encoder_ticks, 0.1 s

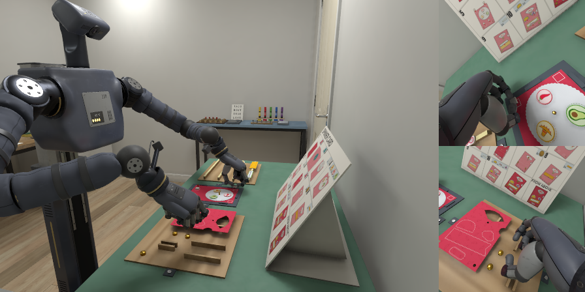R joints 38 52 -45 109 60 -62 39, 521 -183 59, -16 32 -93, 97 20 -9, 17, tips 17 25 106, 17 70 107, 7 44 75, -10 40 66, -21 39 60. L joints 43 39 -58 105 25 -76 59, 562 174 12, 0 0 -100, -100 -6 0, 3, tips 18 -34 107, 19 -59 107, 7 -45 63, -10 -43 56, -22 -42 51. Torso joints 676. Camera 798 -727 412, -31 92 -24, 95 31 -2
2477,2637,1532,3285,2726,1344,2489,17,17,25,106,17,70,107,7,44,75,-10,40,66,-21,39,60,2532,2494,1391,3242,2327,1180,2718,3,18,-34,107,19,-59,107,7,-45,63,-10,-43,56,-22,-42,51,676

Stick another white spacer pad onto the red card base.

2477,2637,1533,3285,2726,1344,2489,17,18,24,106,17,69,107,7,44,75,-10,40,66,-21,39,60,2529,2494,1389,3236,2324,1186,2716,0,18,-40,104,19,-56,105,7,-45,63,-10,-43,56,-21,-41,51,676
